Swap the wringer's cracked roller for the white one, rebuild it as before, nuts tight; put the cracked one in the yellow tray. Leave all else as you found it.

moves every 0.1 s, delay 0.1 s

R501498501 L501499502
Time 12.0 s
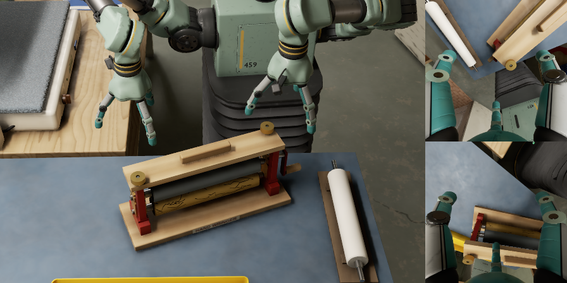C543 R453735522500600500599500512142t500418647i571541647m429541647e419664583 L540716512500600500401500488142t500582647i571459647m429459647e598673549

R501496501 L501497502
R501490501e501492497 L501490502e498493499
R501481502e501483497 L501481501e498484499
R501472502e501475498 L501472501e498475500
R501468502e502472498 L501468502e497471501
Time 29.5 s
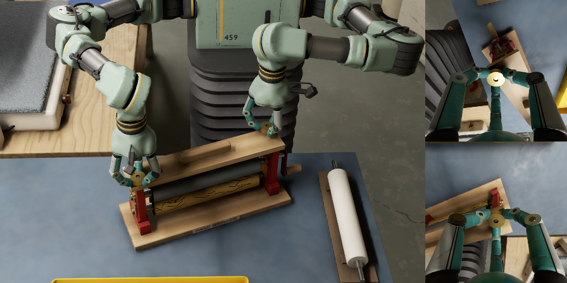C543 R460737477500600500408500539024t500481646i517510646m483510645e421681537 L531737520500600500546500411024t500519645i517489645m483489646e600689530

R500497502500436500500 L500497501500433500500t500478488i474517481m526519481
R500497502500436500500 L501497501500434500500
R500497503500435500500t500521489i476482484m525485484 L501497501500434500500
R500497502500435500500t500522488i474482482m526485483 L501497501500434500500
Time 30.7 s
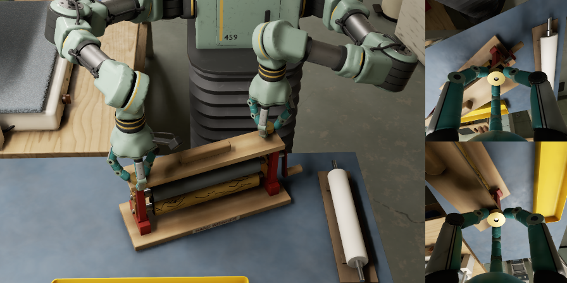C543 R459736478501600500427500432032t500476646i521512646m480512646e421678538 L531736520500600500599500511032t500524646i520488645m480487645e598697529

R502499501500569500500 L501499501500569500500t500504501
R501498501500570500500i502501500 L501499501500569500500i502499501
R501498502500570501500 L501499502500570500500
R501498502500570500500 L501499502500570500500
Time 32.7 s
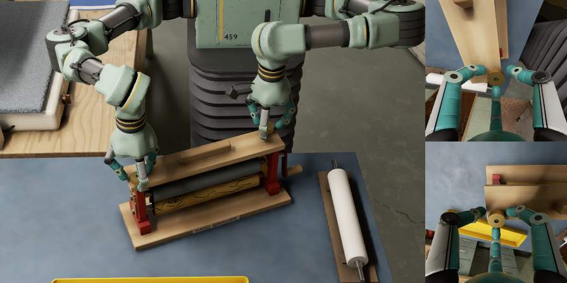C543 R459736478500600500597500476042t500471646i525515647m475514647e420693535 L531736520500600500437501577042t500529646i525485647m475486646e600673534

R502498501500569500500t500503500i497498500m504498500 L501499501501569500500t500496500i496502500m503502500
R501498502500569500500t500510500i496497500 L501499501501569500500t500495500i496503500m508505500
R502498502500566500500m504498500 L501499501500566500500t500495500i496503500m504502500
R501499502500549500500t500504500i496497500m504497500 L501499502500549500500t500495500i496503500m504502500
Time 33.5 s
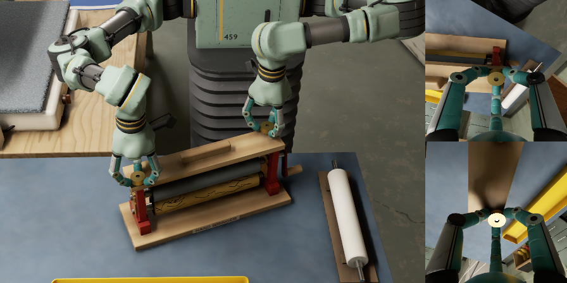C543 R459736478500600500506500400028t500479646i520511647m481511647e421698533 L531736520500600500555500584028t500522647i519489647m480489647e599669536

Rt500524488i473485482m527485482 Lt500475486i470517479m531517478
R501498502t500524487i471484480m528484480 Lm530516479
R501497502500496500500t500522488i474485482m526486483 L501498501500496500500t500479489i474514483m527515482
R502497501500477500500t500518491i477487486m522488487 L502497501500477500500t500482491i478511486m524514485
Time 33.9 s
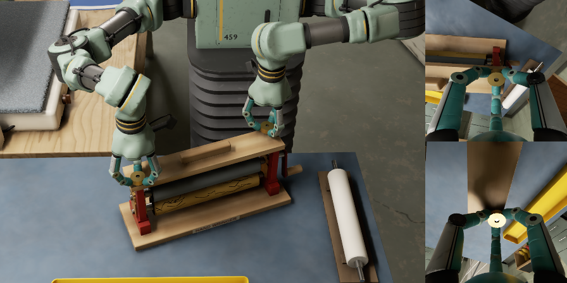C543 R459737478500600500506500400024t500481646i518510646m483509645e421698533 L531737520500600500555500583024t500520645i517491645m482490645e599669536

R502497501500455500500t500516492i480488488m520489488 L502497501500455500500t500484493i480510489m522512488
R502497501499438500500t500514493i482488489m518491490 L502497501499438501500t500486493i481508490m520512489e502509497
R502497501499432500500t500513494i483489491m517492491 L502497501499432501500t500491497i488504495m513508494
R502496502500431500500i484489491m517493491 L502497501500430500500t500490496i487505494m514509493
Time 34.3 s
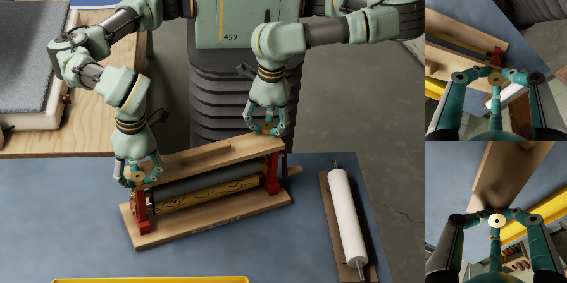C543 R459737478500600500545500411024t500481645i518511646m482509645e421696534 L531736520500600500517500598024t500520646i518491646m482490646e600670535

R503496502500430500500t500512495i485490492m516493492 L502497501500430500500t500489495i485506493m515509492
R503497502500430500500m516494492 L502498501500430500500t500488494i483507492m516510491
R503497502500430500500i486490492 L502498501499431500500i484506492
R502497502500430500500 L502498502499430500500
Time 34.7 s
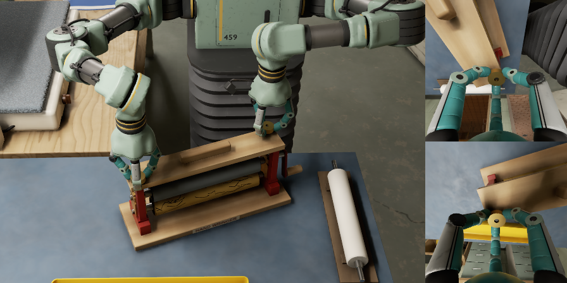C543 R459737477500600500596500473025t500480646i518511646m482509646e420691535 L531736520500600500439500579025t500521646i518491646m482490646e600673535

R502497503500430500500m515494493 L502498502500430500500t500488495m515509492
R502497503500430500500i487490493 L502497502500430501500e501513496
R502497503500431500500 L502497501500430501500
R502497503500431500500 L502497502499430500500i485505493
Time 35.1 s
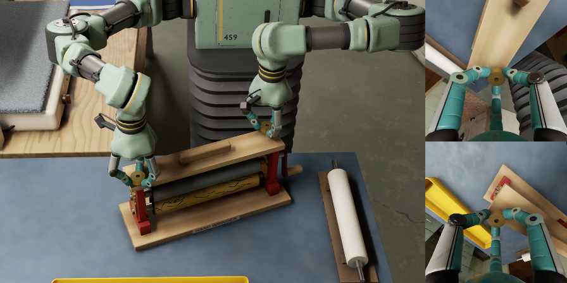C543 R460736477500600500585500553025t500480646i518510646m482509646e420687536 L532736520500600500400500509025t500521646i518491646m482490646e601676534

R502497503500431500500 L501498502499430500500
R501497503500430500500 L501498502500431500500
R501497503500430500500 L501498501500431500500
R501497503500430500500 L501497501500430500500e498516495
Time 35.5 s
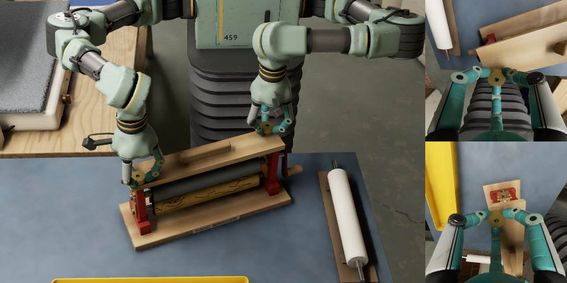C543 R460736477500600500519500598025t500480646i519510646m482509646e420684536 L532736520500600500426500433025t500520646i517490646m482490646e601680533

R501497502500430500500m514495493 L501497501500430500500
R501497502500430500500 L501498502500430500500
R501497502500431500500 L501498502500430500500
R500497502500431500500 L501498501500430500500
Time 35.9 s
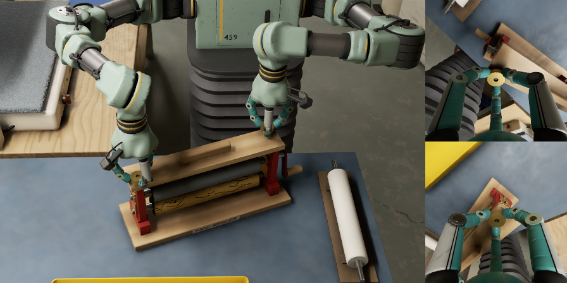C543 R460736478500600500440500580025t500480646i519510646m483510646e421681537 L532736520500600500499500400025t500520646i517490646m482489646e601685531

R500497502500431500500 L501498501500430500500t500490495i486507493m516511491
R500497502500430500500 L501497501500431500500
R501497501499430500500 L501497501500431500500
R501497501499430500500 L501498501500430500500e494518496
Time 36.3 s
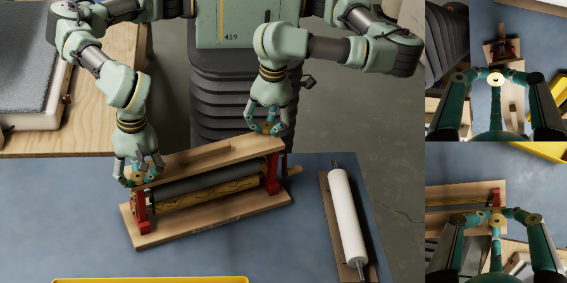C543 R460736478500600500401500511025t500480646i519510646m483510646e421679538 L532736520500600500573500432025t500520646i518490646m482489646e600690530

R501497501499430500500 L501498501500430500500
R501497501500430501500 L501497500500430500500
R501497501500434501500t500509496i489493495m511496496 L501497500500434500500t500492497i488505495m512508494
R501497501500451500500t500503499i496497499m504498499 L501498500500451500500t500497499i496501498m504503498
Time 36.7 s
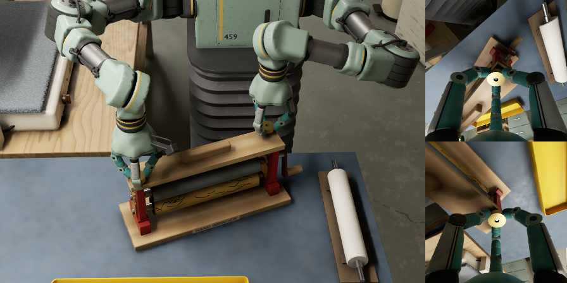C543 R460736478500600500425500434025t500481646i519510646m482510646e421677538 L532736520500600500600500507025t500520646i518490646m482489646e599696529

R502497501500476500500t500499500i501500500m499500500 L502498500499476500500t500501500i500499500m499500500
R502497501500512500500t500498500i502501500m499501500 L502498501499512500500t500502500i501499500m498499500
R502498501500542500500t500497499i503501499m498502499e503507495 L502498501499542500500t500503500i501498500m496499500
R501498501500561500500t500496499i504502499m497503499 L501498501500562499500t500504500i502498500m496498500
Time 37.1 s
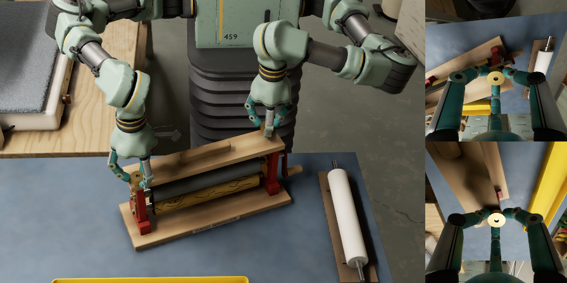C543 R460736478500600500454500411029t500478646i520511646m480510647e422676538 L532736520500600500590500544029t500522646i521490647m481489646e598699528

R501499502500568500500t500493500i505503500m494504500 L501499501500568499500t500506500i505496499m494497500e502486502
R500499502500569500500 L501499502500570500500i504497500
R501499502500570500500m497502501 L501499502500569500500
R501499502500570500500 L501499502500570500500
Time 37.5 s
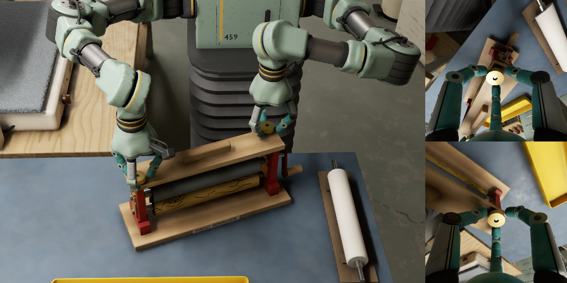C543 R460736478500600500406500466040t500472646i524514646m476514646e421678538 L532736519500600500596500470040t500528646i524486646m476486646e599693529

R501498502500570500500 L501498501500569500500t500501500
R501498502500569500500 L501499501500570500500
R501498501500569500500 L501498501500570500500
R501499501500570500500 L501499502500570500500
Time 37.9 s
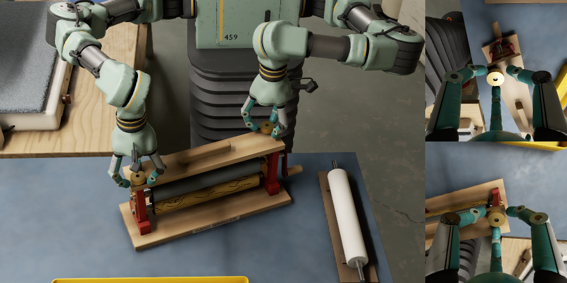C543 R460736478500600500411500547042t500471646i525514646m475515647e421680537 L532736519500600500543500410042t500529646i525486647m475485646e600687530

R501499502500570500500 L501499502500569500500
R501499502500570500500 L501499502500569500500
R501498502500569500500e502512495 L501498501500569500500
R501499501500569500500 L501498501500570500500
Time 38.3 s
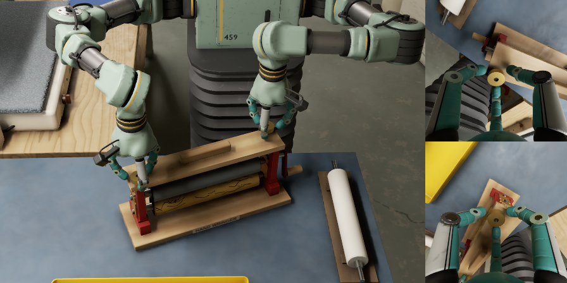C543 R460736478500600500474500597042t500471646i525514646m475515647e420682537 L532736520500600500462500407042t500529646i525486647m475485646e601682532

R501498501500570500500 L501499501500570500500e500492502
R501499502500570500500 L501499501500570500500
R501498502500570500500 L501499502500569500500
R502499502501569500500 L501498501500569500500
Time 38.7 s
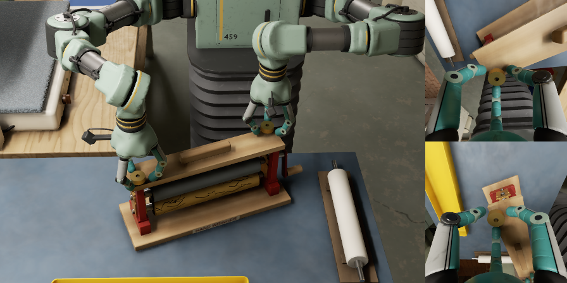C543 R460736478500600500554500584042t500471646i525514646m475515647e420686536 L532736520500600500406500465042t500529646i525486647m475485646e601678533

R501498501501570500500 L501499502500570500500
R501499501500570500500 L501499501500570500500
R501499502500570500500 L501499501500570500500
R502499502500569500500 L501499502500569500500
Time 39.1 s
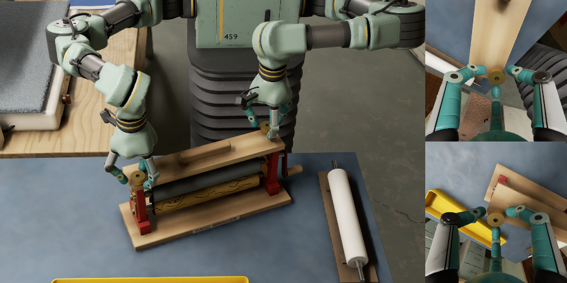C543 R460736478500600500599500517042t500471646i525514646m475515647e420689535 L532736520500600500411501545042t500529646i525486647m475485646e600674534

R501499502500569500500 L501499501500570500500
R501498501500569500500 L501498502500570500500
R501498502500570500500t500503500i497499500m504498500 L501498501500570500500t500497500i496502500m503502500
R501498501500570500500t500510500i492495500m504497500 L501499501500569500500t500490500m508505500
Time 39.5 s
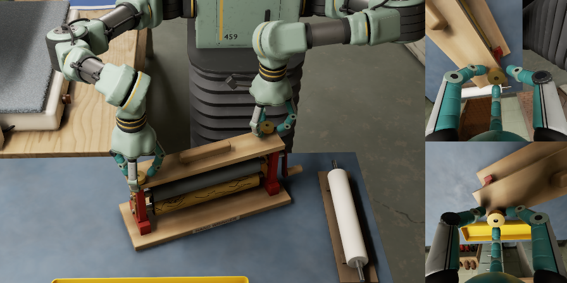C543 R460736478500600500580500440042t500471646i525514646m475515647e420692535 L532736520500600500473501596042t500529646i525486647m475485646e600671535

R501499502500566500500m504497500 L501499501500566500500i496503500
R501499501500548500500t500504500i496498500m505497500e506512495 L501499501500548500500t500496500i496503500m504502500
R501499501500528500500t500499500i497499500m505498500 L501499501500528500500t500501500i496503500m503501500
Rt500502499i497499499m503499499 L501499501500511500500t500497499i497501499m502501499
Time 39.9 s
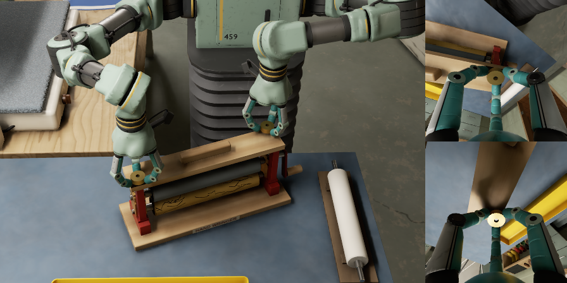C543 R460736478500600500515500401029t500478647i519510646m479512647e421696534 L532736520500600500547500588029t500522647i521488647m481490646e600669536

R501499501t500508497i491496496m507496496 L501499501t500491497i492504496m508505496
Rt500509497i490495496m508495496 Lt500489496i489506495m511506495
Rt500509496i489495495m509495495 Li490506495
Rt500509497i489494495m510494495 Li490507495
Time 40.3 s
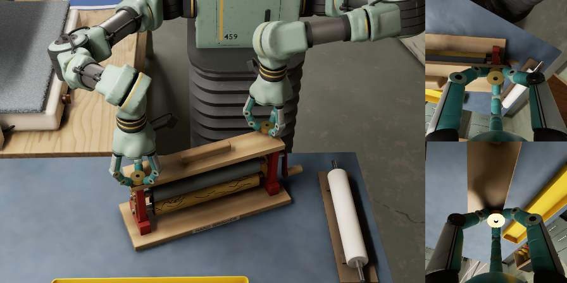C543 R460736478500600500506500400025t500480646i518510646m481511646e421697533 L532736520500600500556500583026t500521646i519489646m483490646e600668536

hold
hold
L500498502
R500497502
L500497502
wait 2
R500498501500477500500 L500498502500477500500e499507497
R500498501500454500500 L500498502500454500500
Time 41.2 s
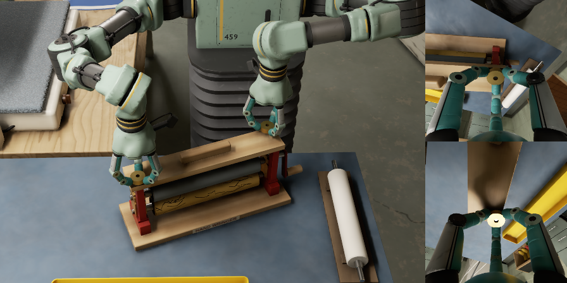C543 R460736478500600500507500400025t500480646i518510646m481511646e421697534 L532736520500600500555500584026t500521646i519489646m483490646e600668536

R500498501500436500500 L500498502500436500500
R500498501499432500500t500509496i489494495m511495495 L500498502500431500500t500489495i488507494m511507494
R500498501499431500500t500511495i487493494m513494494 L499498501500430500500t500488495i487508493m512508493
R500498501499430500500t500512494i485492492m514493493 L500498501500430501500t500487494i485509492m514509492
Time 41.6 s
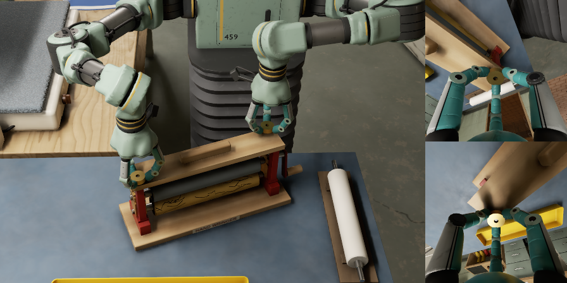C543 R460736478500600500570500429025t500480646i518510646m481511646e420694534 L532736520501600500487500599025t500521646i519489646m483490646e600671535

R501498501500430500500t500513494i484492492m515492493 L500498501499430500500
R501498501500430500500 L500498501499430500500
R501498501500430500500t500512495 L500498501499430500500
R501498501500430500500 L500498500499430501500
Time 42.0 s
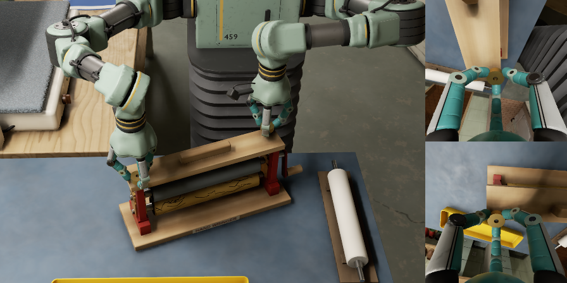C543 R459736478500600500600500504025t500480646i517510646m481511646e420690535 L531736520501600500418500557025t500520646i519489646m483491645e600673534

R502498501500430500500 L501498500499431501500e501513496
R502498501500431500500 L501498500500431500500
R502498502500430500500 L501498500500430500500
R502498502500430500500 L501498500500430500500
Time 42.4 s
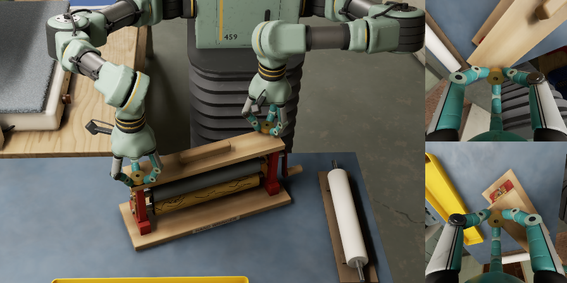C543 R459736478500600500565500576025t500480646i517510646m481511646e420686536 L531736520500600500402500479025t500520646i519489646m483491645e600677533

R502498502500430500500 L502498501499430500500i486511493m515508493
R502498502500431500500 L502498501499430500500
R502498503500431500500 L502498501499430500500
R502498503500430500500 L502498501500430500500e498517495
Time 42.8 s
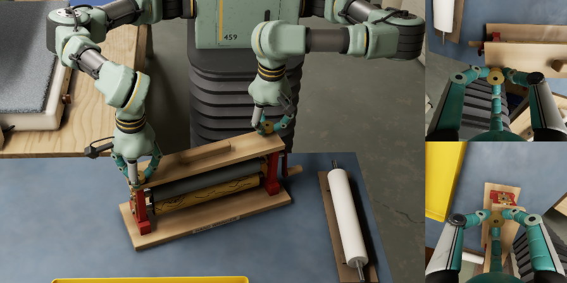C543 R459736477500600500488500599025t500480646i517510646m481511646e421682537 L531736520500600500450500414025t500520646i519489646m483491646e600680532

R501498503500430500500i485492492m516494492 L502498501500430500500
R501498503500430500500 L502498502500430500500
R501498503500430500500 L502498502500430500500
R501498503500430500500 L502498502500430500500
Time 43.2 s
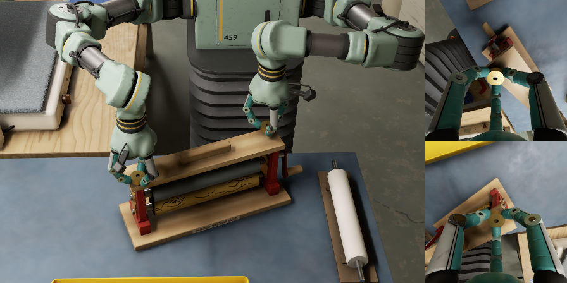C543 R460736477500600500419500558025t500480646i517510646m482511646e421680537 L531736520500600500530500405025t500520646i519489646m483490646e600685531

R500498503500431500500 L502498503500430500500
R500498503500431500500t500512494m514493493 L502498503500431500500
R500498503500431500500 L501498503500431500500
R500498503500430500500 L501498503500431500500
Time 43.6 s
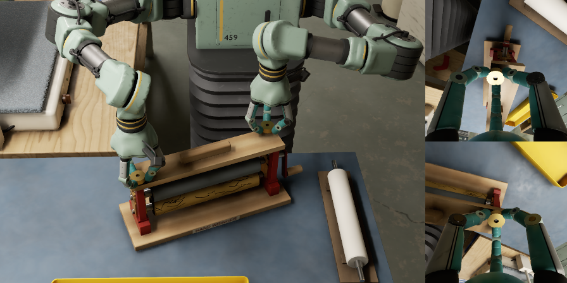C543 R460736477500600500402500480025t500480646i517510646m482511646e421677538 L531736519500600500590500457025t500520646i519489646m483490646e600690530

R500497503500430500500 L501498503500430500500e494521496
R499498502500434500500t500509496i488494494m511495495 L501498503500434500500t500490496i489508494m511506494
R499498502500451500500t500503499i496498499m504498499 L500498503500451500500t500497499i496503498m504502498
R499498502500476500500t500499500i501500500m499500500 L500498503500476500500t500501500i501500500m499500500
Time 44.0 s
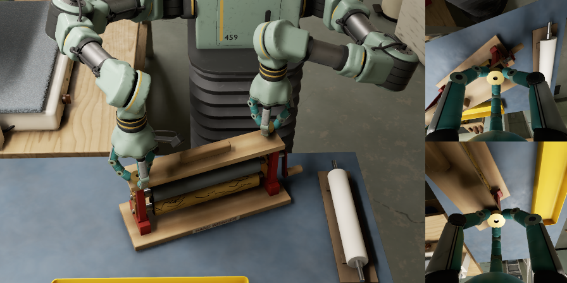C543 R460736478500600500447500415025t500480646i517510646m482511646e422676538 L532736519500600500594500535025t500521646i519489646m483490646e598697529

R500498502500512500500t500498500i502501500m498501500 L500498503500512500500t500502500i502499500m498499500
R500498501500542500500t500497500i502501500m497502500 L500499502500542499500t500503500i503498500m497499500
R500499501500561500500t500496500i503502500m496502500e502509495 L500499502500562499500t500504500i504498500m497498500
R500499501500568501500t500494500i505504500m495503500 L500499501500568500500t500506500i505497500m494496500
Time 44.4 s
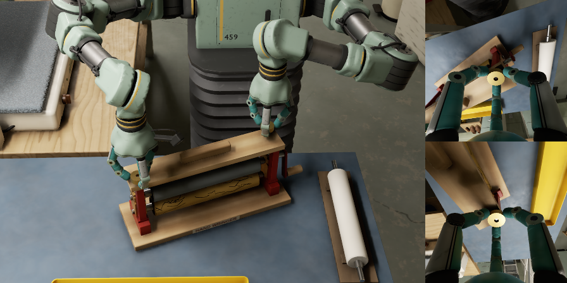C543 R460735478501600500434500424031t500477646i521511647m479513646e422675538 L531735520500600500598500521032t500524646i521488646m479489646e598697529

R501499502500570501500t500495500 L501499501500569500500m494496500
R501498502500570500500t500496500 L501499501500569500500m496497500
R502498502500570500500 L502498501500570500500m499499500
R501499502500569500500 L501498501500570500500
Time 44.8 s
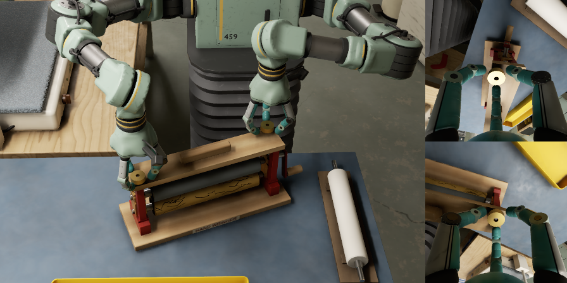C543 R459735478500600500400500497042t500471646i525514646m475515646e421678538 L531736520500600500582500443043t500529646i526486646m474485646e599690530

R501499502500570500500 L501498501500570500500
R500499501500570500500 L501499501500569500500e501489503
R501498501500570500500 L501499502500569500500
R501499501500569501500 L501499501500569500500
